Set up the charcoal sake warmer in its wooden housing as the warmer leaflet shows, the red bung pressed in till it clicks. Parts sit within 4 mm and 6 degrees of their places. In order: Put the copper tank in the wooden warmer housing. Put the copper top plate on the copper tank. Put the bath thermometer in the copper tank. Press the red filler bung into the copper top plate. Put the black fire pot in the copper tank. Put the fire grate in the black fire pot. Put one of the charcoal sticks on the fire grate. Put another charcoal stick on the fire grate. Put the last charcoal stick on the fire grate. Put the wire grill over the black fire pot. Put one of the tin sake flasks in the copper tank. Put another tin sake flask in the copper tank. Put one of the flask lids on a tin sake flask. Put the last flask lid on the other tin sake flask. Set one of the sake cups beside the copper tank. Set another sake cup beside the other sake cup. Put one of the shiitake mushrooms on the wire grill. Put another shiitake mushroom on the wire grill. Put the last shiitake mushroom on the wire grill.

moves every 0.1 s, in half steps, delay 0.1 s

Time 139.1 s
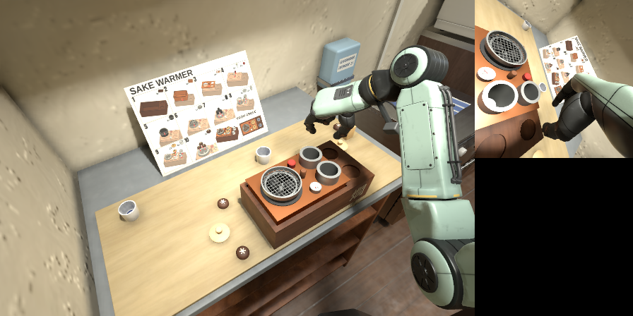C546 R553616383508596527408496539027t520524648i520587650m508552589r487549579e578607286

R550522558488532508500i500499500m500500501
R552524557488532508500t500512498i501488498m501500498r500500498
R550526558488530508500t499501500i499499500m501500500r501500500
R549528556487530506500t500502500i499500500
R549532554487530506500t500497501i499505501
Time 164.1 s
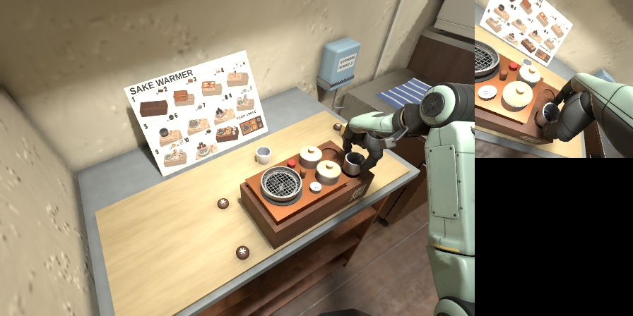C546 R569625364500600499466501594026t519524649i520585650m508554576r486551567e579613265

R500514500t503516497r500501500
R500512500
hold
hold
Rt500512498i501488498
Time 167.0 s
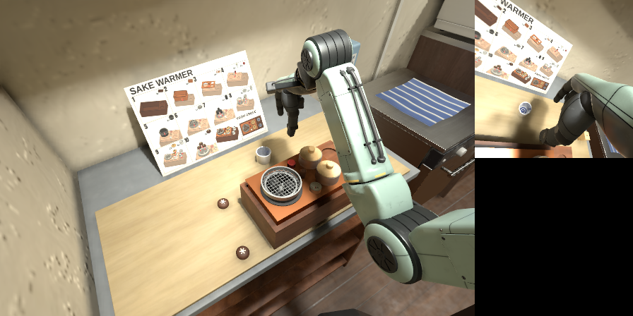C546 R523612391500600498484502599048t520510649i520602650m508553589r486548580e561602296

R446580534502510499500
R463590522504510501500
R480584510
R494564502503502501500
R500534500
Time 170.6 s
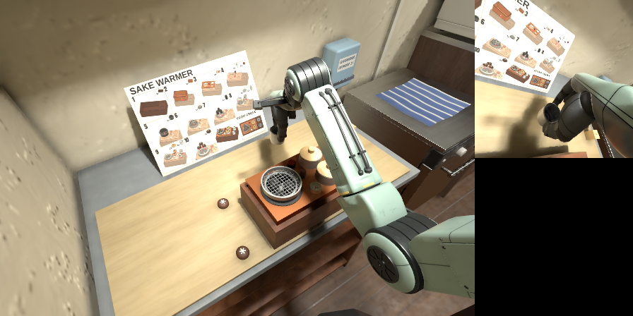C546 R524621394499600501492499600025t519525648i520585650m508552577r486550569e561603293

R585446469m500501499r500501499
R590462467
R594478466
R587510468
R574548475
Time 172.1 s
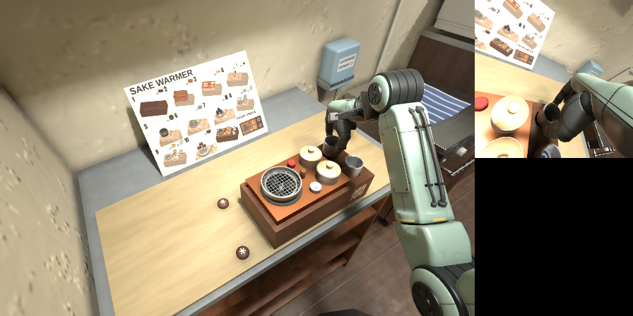C546 R559625381499600500492500600026t519525648i520585650m508554576r486551567e575610277

R502514499
R500510500
R499506498
R499502498
hold
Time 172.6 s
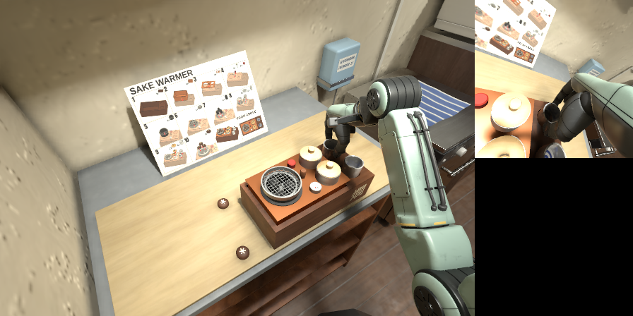C546 R559628381498600499492500600026t519525648i520585650m508554576r486551567e575610276

hold
Rt501508499i501492499
Rt500501500i500499500
Rt500499500i500501500
hold
Rt500499500i500501500
Rt500499500
Rt500495500i500505500m500500501r500500501
Rt500494500i500507500m500499506r500498506
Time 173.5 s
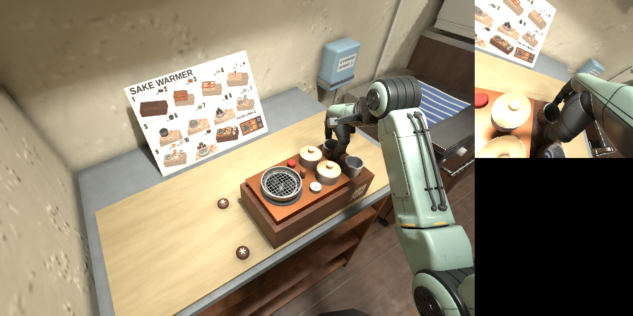C546 R559628381498600500492500600030t519522649i520588650m508554576r486552567e575610276

Rt500496500m500498509r501497508
Rm500498509r500497508
R500496500m499500507r500499506
R500476500m499501505r500500504
R500454500r500500503
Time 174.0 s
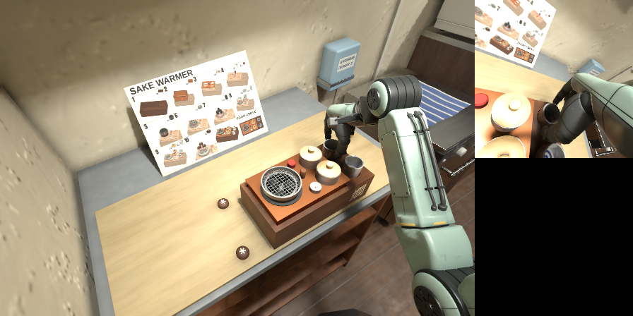C546 R559627381498600499492501600037t519517649i520594650m508552587r486548577e575610276

R500446500
R500448500r500500501
R500470500
R499488503
R500500500
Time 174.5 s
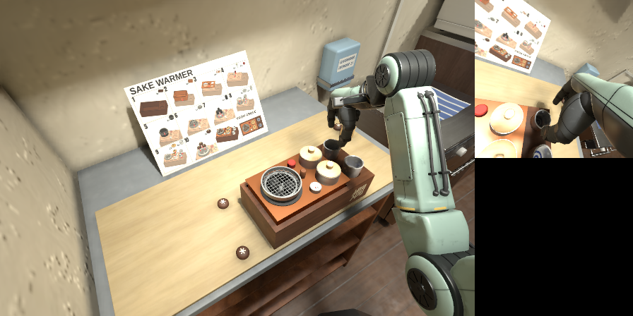C546 R559616381498600500492500600038t519517649i520595650m507553589r487548580e574609282

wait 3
Ri499502500
Rt500493501i499509501
Rt500482502i499520501
Rt501476500i501522499
Rt500478498i501520497
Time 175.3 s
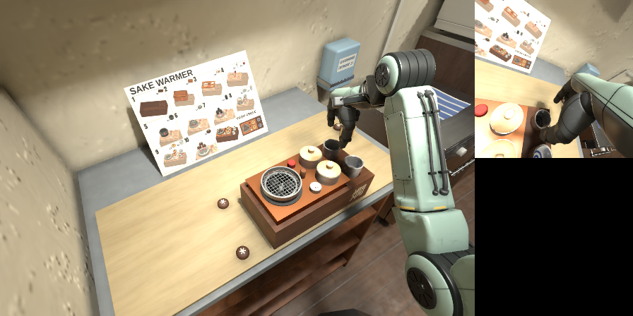C546 R559616381498600499492500600051t519509650i519605651m507553589r487548580e574609282

Rt500487497
Rt500493498
hold
hold
R509490522499502498500t500508501i500497501
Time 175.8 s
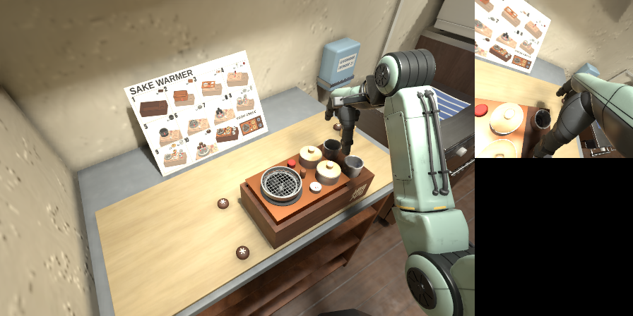C546 R559616381498600500492500600083t520487647i520625648m507553589r487548580e574609282

R520484548499508496500t500512502i500493502
R530494574500516494500t500514501i500490501
R537512591499522490500t500512500i500490501
R541522596501524489500t500510500i500490500
R540528594503524489500t500509499i500490500
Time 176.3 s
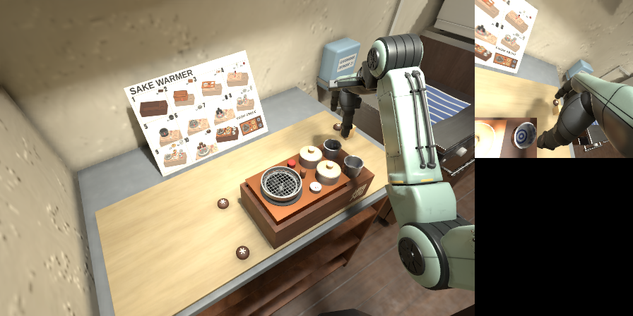C546 R565615396503600498503502600062t520502649i520614650m507553589r487548580e574604295

R538534593503524489500t500509495i500489499
R537538589500524487500t501510487i500490493
R534544581501522489500t502511482i501490488
R529548573503520491500t501505489i502491484
R525552559503520491500t501504492i502491487
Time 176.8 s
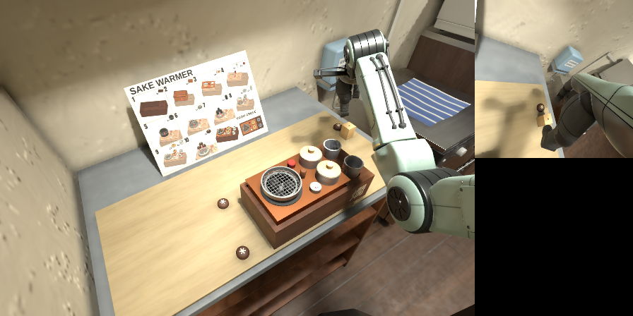C546 R576625421512599494525502597037t521519637i520596644m507553589r487548580e573593312

R518554545503518491500t500503496i501496492
R514554538503516491500t500504497i499501501
R512558530504512492500t501506498i500499501m500500499r500500499
R507560521503508495500t500501500i500499499m501500500r500501500
R503548510501506497500t500499502i501498498r500500499
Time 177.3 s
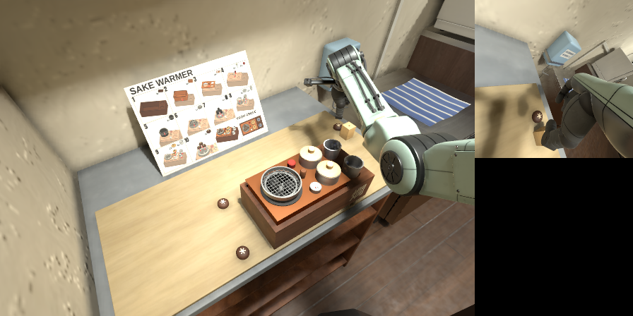C546 R581640433519598492540499592027t522525629i521590633m507553589r487548580e571584323

R501522502t500502499i501495497m500500497r500500497
Rt500499500i500500499m500500501r500500501
R499502498i500501500
Rr500500502
hold
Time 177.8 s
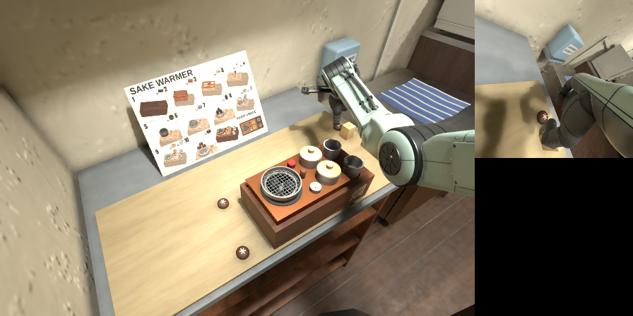C546 R582646435519598492542499591025t522526629i522587630m508553589r487549579e570582325

R504512499
R508534498502500499500
R511550494
R511552494
R510542497
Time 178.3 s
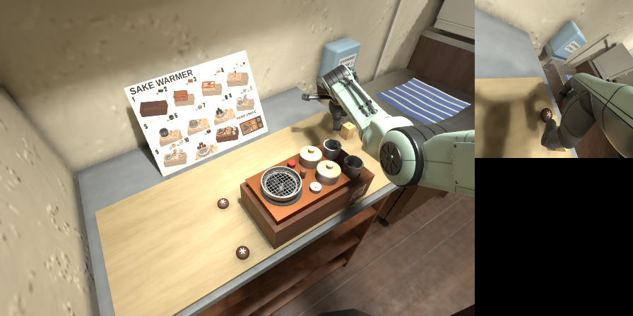C546 R583653434520598493542498591027t522525629i522588630m508553590r487549580e571582325

R506526498
R502512499
R500504500
R499502498
hold
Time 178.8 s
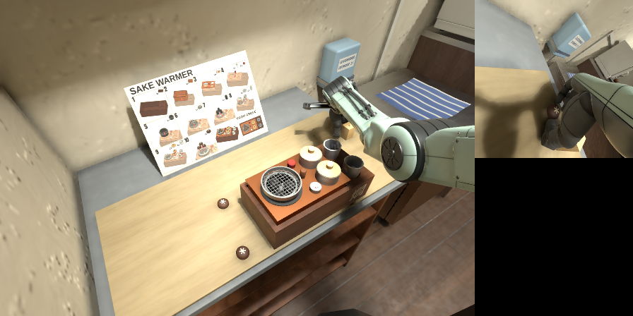C546 R584660434520598493542498591027t522525629i522588630m508553590r487549580e571580326

hold
Rt500504500i500497500
Rt500505500i500495500
hold
Rt500503500i500495501
Ri500495501
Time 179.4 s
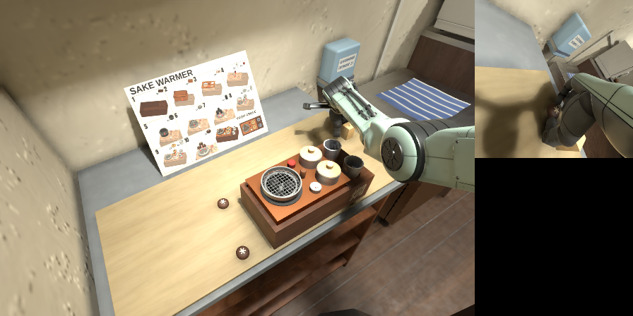C546 R584660434520598493542498591020t522529629i523584630m508553590r487549580e571581326

Rt500502500
Rt500502500i501495500
Rt500499499i500499499
Rt500501499i500497499m500500498r500500498
Rt501504498i501495498m500499496r500500496
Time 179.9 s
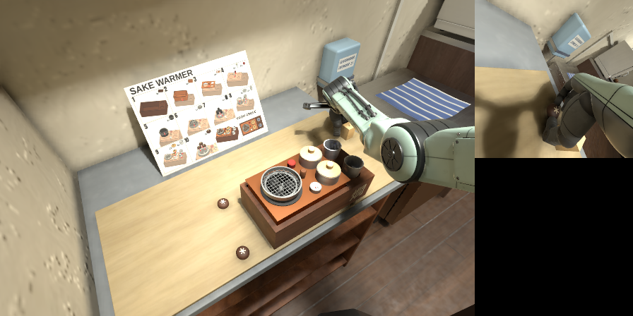C546 R584660434520598493542497591017t522530629i523580630m508553590r487549580e571581326

R499498498
R499476498t500506498i501494498m500500496r500500496
R496450495t500505499m500500496
R492434488500494500500m500500496r500500497
R488430481500490500500i501494499m500500496r500500497
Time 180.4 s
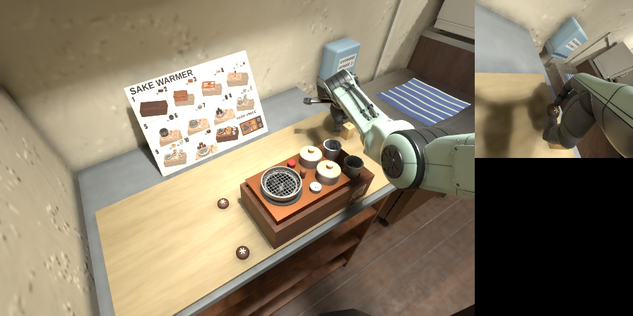C546 R584653433520598493542498591014t523532628i523578630m508552583r487549574e571583323

R484432476500488500500m500500496r500501497
R475434466500486500500
R470436457497486499500i501494498m500500496r500501497
R462438447497486499500
R454438435498482501500m500501498r500501497
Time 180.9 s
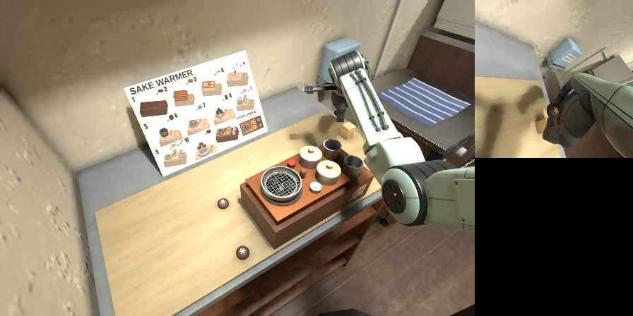C546 R578634424521598496530497595014t523533629i523578631m508552578r486550570e571592313

R450442428498482501500
R449448424498482501500
R446454421498482501500
R442458418498482501500
R442464418497482499500
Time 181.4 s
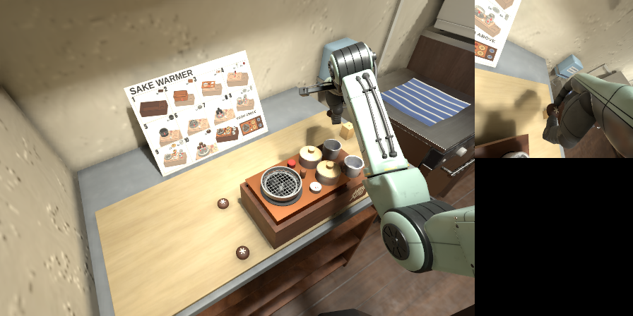C546 R564620404521598501513497599014t523533629i523578631m508553576r486551568e568601298

R442468416497480499500
R440470416498480501500
R440474416496482501500
R441480414496482501500
R441484412498482501500
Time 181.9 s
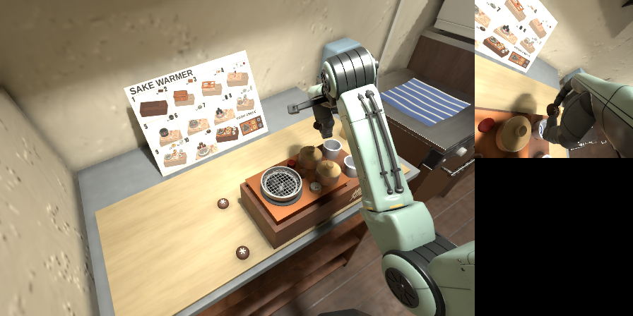C546 R547612381521598504495497600014t523533629i523578631m508553576r486551568e566607285

R439488412498482501500
R439496412498482501500
R439510414498482501500
R442524418498482501500
R456538434498486501500
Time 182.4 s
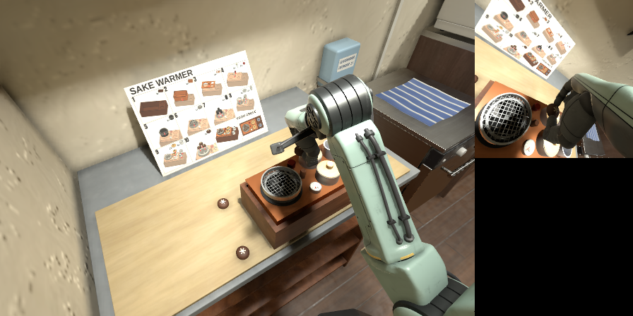C546 R531612357520598508478497598014t523533629i523578631m508553576r486551568e566611270

R472550458
R486542481
R494520494
hold
R500500500498500501500
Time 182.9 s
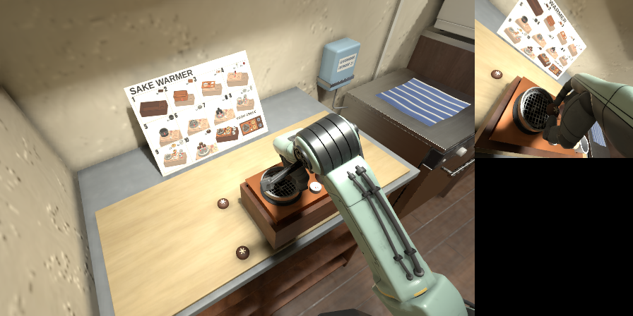C546 R526621349519598508474497597014t523533629i523578631m508553576r486551568e570613260

hold
hold
R500502500
R499508503
R499514503
R500516500
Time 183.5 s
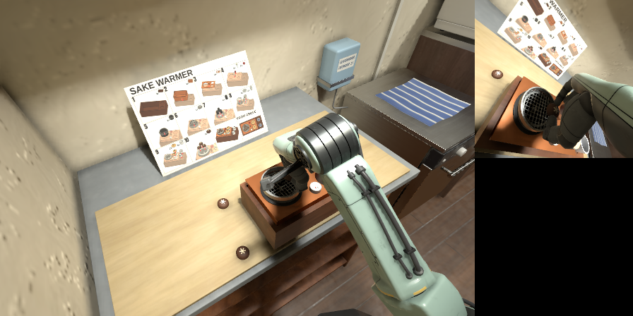C546 R526621349519598507474498597014t523533629i523578631m508553576r486551568e570613260

R500512500
R500504500
hold
hold
Rt500503499i501496498m500501499r500501500
Rt500501500i500499500m500501500r500501500
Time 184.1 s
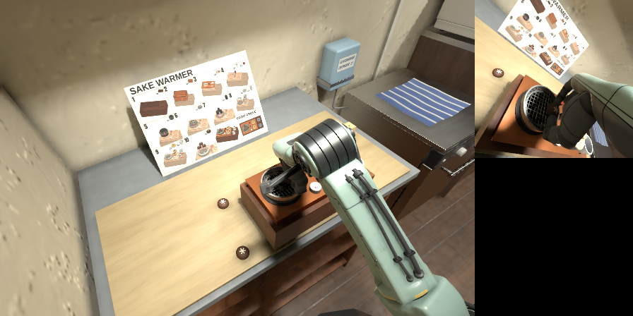C546 R526624349519598507474498597014t523533629i523578631m508553576r486551568e571613259

Rt500499500i500501500m500499500r500499500
Rm500499501r500499500
Rt500499500
Rt500499500i500501500
Rt500496501i499503500
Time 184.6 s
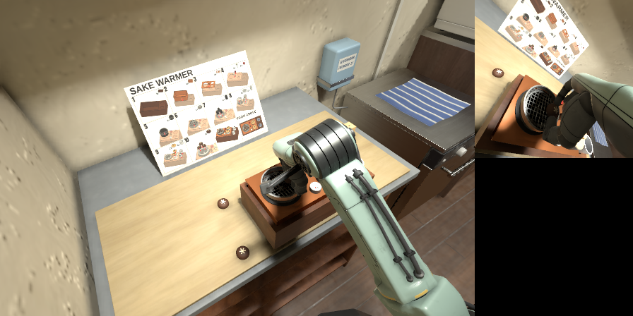C546 R526624349519598507474498597016t523531629i523580631m508553577r486551568e571613259

Rt500495500i499504499
Rt500497499m500500501r500500501
R500496500t500500499m500499506r500498506
R500480500t500498499i500503500m500499508r500499506
R502460499501500502500t499495501i499506500m500499508r500499507
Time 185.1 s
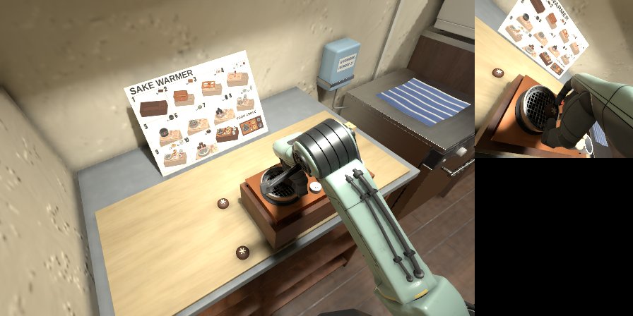C546 R526624349519598507474498597022t523527629i523584630m508553579r487550570e571613259

R507452496497500509500t496491507i498509506m500500507r500499506
R514456491491500519500t495490513i497510512r500499505
R522472485489500524500t496493513i498508513
R527490481489500524500t497496508
R519498486494500514500i500502503r500500501
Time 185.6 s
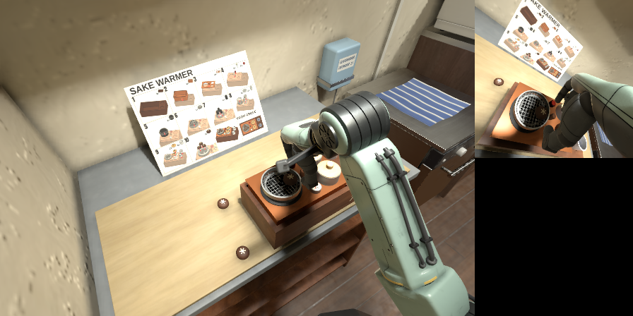C546 R528613347507600503474499597040t518516641i519597642m508552589r487548579e571613262

R506500494497500505500t500501500
Rt502501499
Rt502498500
R498500501
Rt501498501
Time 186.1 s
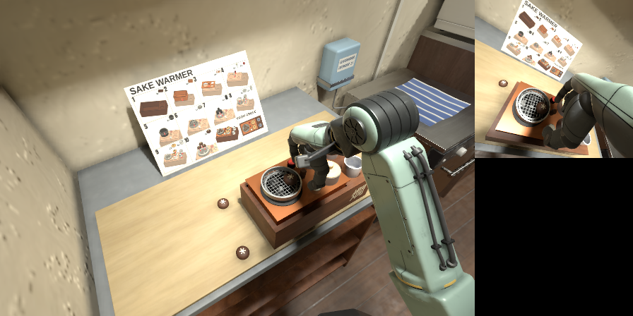C546 R530613345500600500474500597041t518516643i519599645m508552589r487548580e573613261

R496486495t501503494i500496494
R489466491t502508487i502493488
R467464477t503510486i503491487
R438482457502500499500t502504492i502496492
R421506443t501502497i500499498
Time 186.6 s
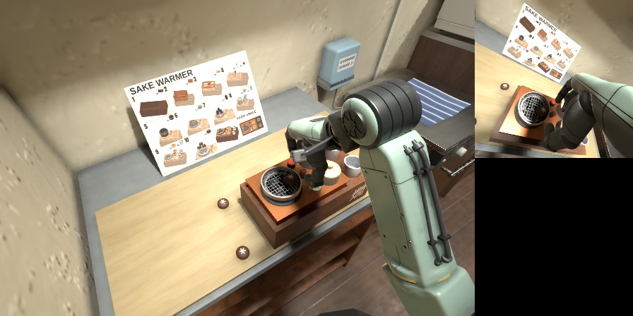C546 R527608342500600500474500597031t521522632i521591634m508552589r487548580e570612264

R420526439t500500501i500499500r500500499
R425544442t500499500i500499499r500501500
R429556447t500499501i500501500r500500501
R437568453501500502500t500501500i500499499r500500499
R445576459t500501499r500499500
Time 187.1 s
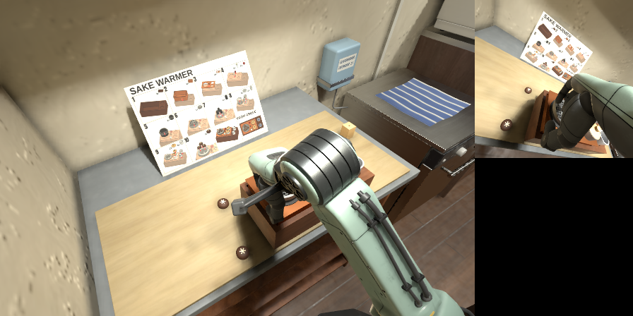C546 R506616327501600501475499597029t522523630i522589631m508552589r487549580e570613257

R456586466t500500499i500499500
R465596475t500503498i500497499m500500499r500500499
R478592484t500505498i501495499m500500496r500500496
R491578490t500506498i501495498
R497552497501500504500t500499500i500502500m500500502r500500502
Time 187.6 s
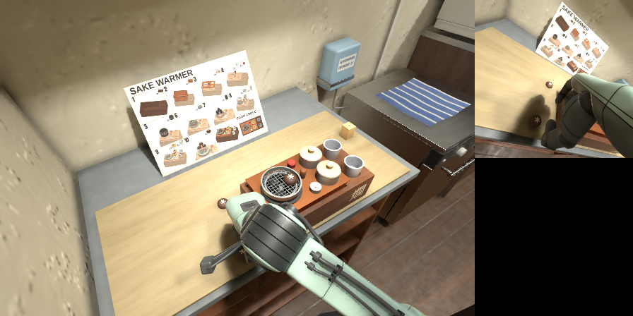C546 R494639319501600502475499597024t522526629i522586630m508552588r487548578e576614251

R500522500i499504501
hold
hold
hold
R501524502
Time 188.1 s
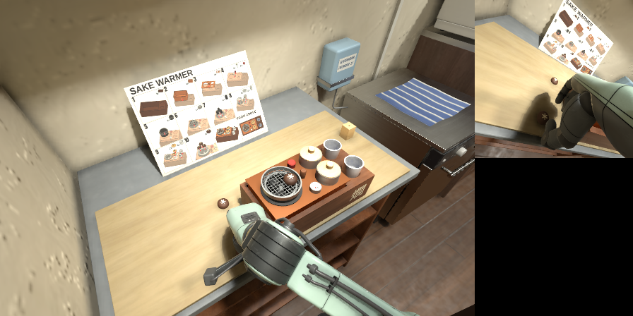C546 R494646318499600502475498597026t522525629i522588630m508552589r487548580e579614250

R501548502
R501556502
R500552500500500500500
R502538499
R502522499
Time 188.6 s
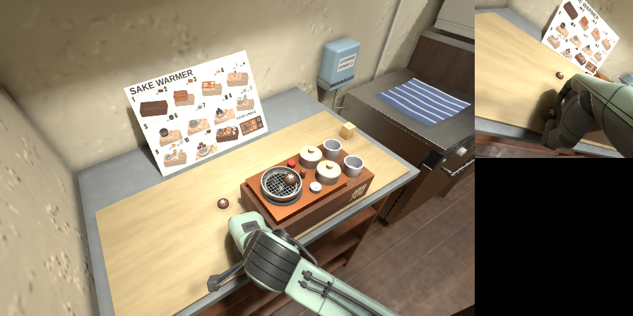C546 R494657319500600502475498597026t522525629i522588630m508552589r487548580e581614249

R500508500
hold
hold
Rt500503500i500497500
Rt500505500i500495500
hold
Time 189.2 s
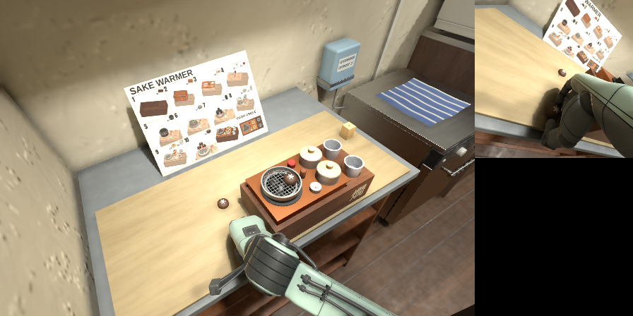C546 R494660319499600502475498597024t522526629i522586630m508552589r487548580e582613249

Rt500503500i500495500
Rt500502500i500495500
Rt500502500
Rt500501500i500499500
Rt500500499i500499499m500500499r500500499
Rt501502499i501497499m500500497r500500497
Rt501504498i501495498m500499496r500500496
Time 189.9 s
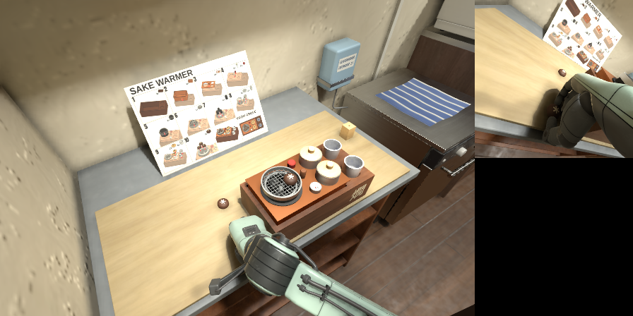C546 R494660318499600502475498597017t522530629i523580630m508552589r487548580e582613249

R500496500m500500496
R501478502500498500500t500505499i501494499m500500496r500500496
R501456502500494500500m500500496
R501440502500484500500m500500496r500500497
R504434505500472500500t500505499i501494498m500500496r500501497
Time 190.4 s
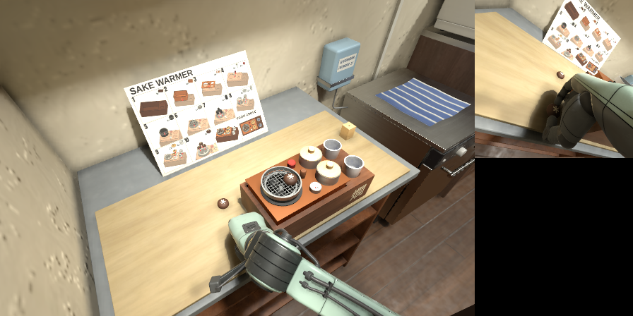C546 R494655319499600502472498596014t523532628i524578630m508552583r487548574e581613249

R507430508500466500500m500500496r500501497
R509432510498466501500
R513434515498466501500t500505498m500501497r500501497
R517436520500466500500
R522440522500468500500
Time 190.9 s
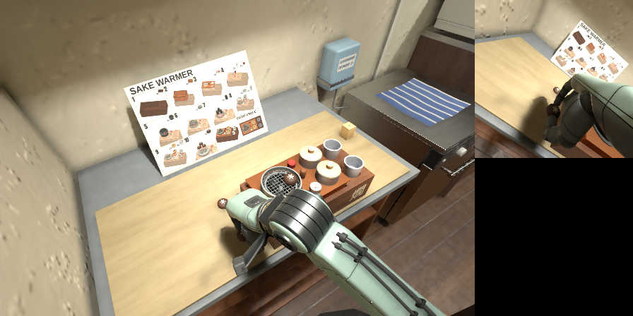C546 R496637321498600501445498584014t523533629i524578630m508552578r487549570e580614249

R526444528500468500500m500501499r500502499
R531448532500466500500
R535454537499466498500
R539462542499468498500
R542470546499468498500
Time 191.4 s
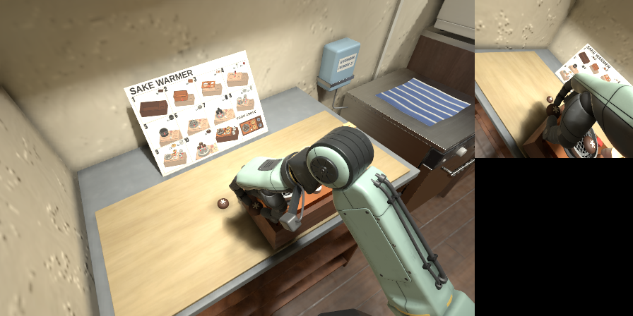C546 R504622329498600501421497562014t523533629i524578630m508554576r486552568e574613256

R544480547500466500500
R544492547498468501500
R537512539497478499500
R526528528499488498500
R512522511
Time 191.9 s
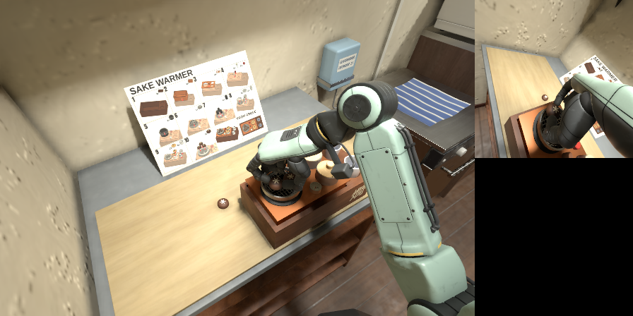C546 R515618341497600500407497537014t523533629i524578630m508554576r486552568e571612269

R504508501
hold
R500500500
hold
R500506500
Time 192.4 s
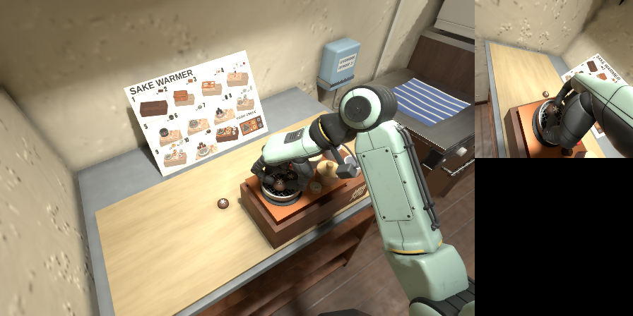C546 R517621343498600500406498535014t523533629i524578630m508554576r486552568e572612269

R502512499
R502516499
R500514500
R500508500
hold
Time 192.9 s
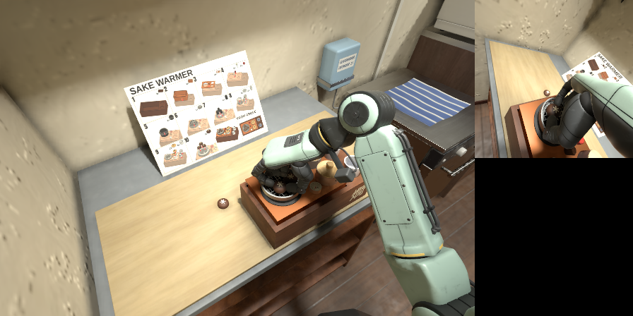C546 R517624343498600500406498535014t523533629i524578630m508554576r486552568e572612267

hold
R500500500
Rt500503498i500495498
Rt500501500i500498500
Rt500499500i500501500
hold
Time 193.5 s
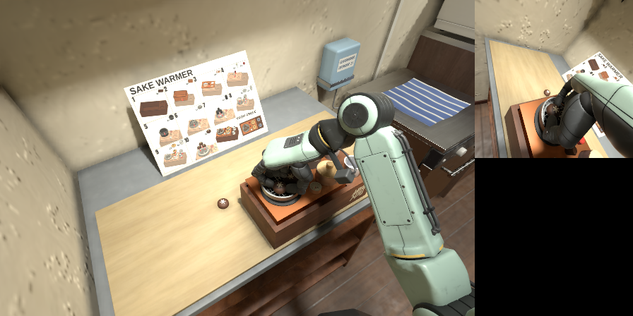C546 R517624343498600500406498535015t523533629i523579631m508554576r486552568e572612267

Rt500499499i500501499
Rt500499500
Rt500496501i500503500
Rt500496500i500503500
hold
R500496500t500500499m500499506r500498505
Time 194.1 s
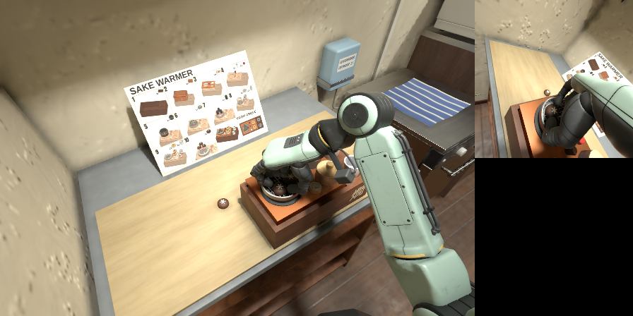C546 R517624343498600500406498535021t523528629i523582631m508554576r486552568e572612267

R500482500t499497500i499504500m500498509r500499506
R500468500t498494502i498507501m500498509r500499506
R500462500500506500500t495491508i497510507m500500507r500499506
R502464499499512498500t496490513i498508510m500501505r500498505
R508468498499520498500t498492512i499505511r500498505
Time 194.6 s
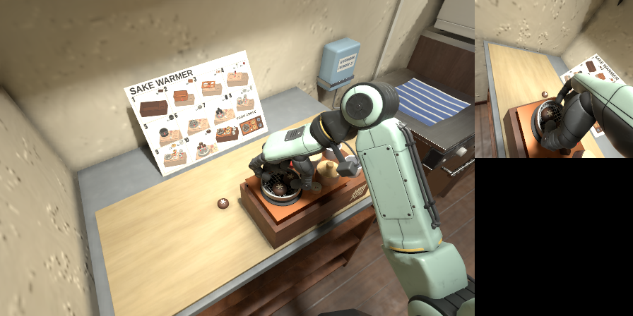C546 R517619343498600500407498537030t521522632i521590633m508551586r487550575e571612270

R513474496499526498500t499496507i499503507
R517486493499526498500i499503504
R518496492499522498500t500500501m500500501
R513500496499514498500t501500500
R504500499t501499500
